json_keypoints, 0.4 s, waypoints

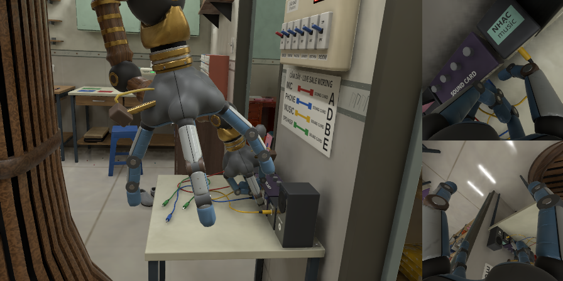R 398 -459 1048, 25 0 -97, 1 100 0, 195, tips 0 -110 179, 109 0 179, 0 109 179, -109 0 179. L 609 -47 821, 42 0 -91, 1 -100 0, 35, tips 0 30 168, -27 0 110, 0 -25 170, 15 0 140. Base. Camera 356 -945 1248, 11 96 -26, 99 -10 4
{"right": {"points": [367.6, -458.9, 1164.3, 397.3, -566.4, 1047.8, 398.6, -351.0, 1048.5], "thumb": [0.0, -109.6, 178.9], "index": [109.4, 0.0, 179.0], "middle": [0.0, 109.4, 179.0], "ring": [-109.4, 0.0, 179.0]}, "left": {"points": [558.3, -47.8, 930.2, 609.1, -74.8, 821.3, 608.3, -19.8, 821.2], "thumb": [0.0, 29.8, 168.3], "index": [-26.7, -0.1, 110.1], "middle": [-0.1, -24.8, 170.5], "ring": [14.6, 0.0, 139.6]}, "base": [0.0, 0.0, 0.000]}

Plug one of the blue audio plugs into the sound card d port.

{"right": {"points": [368.2, -458.8, 1164.0, 397.9, -566.3, 1047.6, 399.2, -350.9, 1048.2]}, "left": {"points": [555.9, -48.4, 929.9, 607.8, -76.8, 821.3, 606.4, -17.3, 821.4], "thumb": [0.0, 30.4, 165.1], "index": [-26.0, -0.1, 114.7], "middle": [0.0, -30.3, 177.1], "ring": [21.3, 0.0, 128.2]}, "base": [0.3, 0.1, 0.000]}
